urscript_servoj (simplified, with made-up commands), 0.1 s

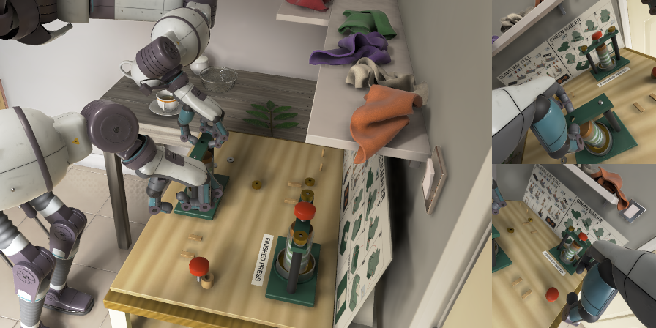R joints 104 70 -77 119 69 -60 32, 687 -276 231, 2 1 -100, 93 37 2, 29, tips 24 24 134, 25 92 135, 8 54 93. L joints 107 40 -88 129 44 -92 91, 624 35 184, 2 0 -100, -100 -6 -2, 14, tips 24 -34 133, 27 -80 136, 9 -56 79. Torso joints 452. Base. Camera 936 -907 841, -16 80 -58, 97 24 6
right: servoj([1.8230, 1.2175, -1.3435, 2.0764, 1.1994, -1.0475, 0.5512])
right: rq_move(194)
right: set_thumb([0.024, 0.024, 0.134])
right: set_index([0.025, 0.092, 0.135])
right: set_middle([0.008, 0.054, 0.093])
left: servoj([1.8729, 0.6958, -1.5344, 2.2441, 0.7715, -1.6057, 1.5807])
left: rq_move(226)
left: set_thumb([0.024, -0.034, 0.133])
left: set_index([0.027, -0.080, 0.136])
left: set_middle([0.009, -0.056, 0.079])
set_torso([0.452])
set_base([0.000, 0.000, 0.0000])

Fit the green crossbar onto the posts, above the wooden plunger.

left: servoj([1.8655, 0.6957, -1.5378, 2.2418, 0.7617, -1.6000, 1.5811])
left: rq_move(255)
left: set_thumb([0.026, -0.050, 0.127])
left: set_index([0.030, -0.062, 0.127])
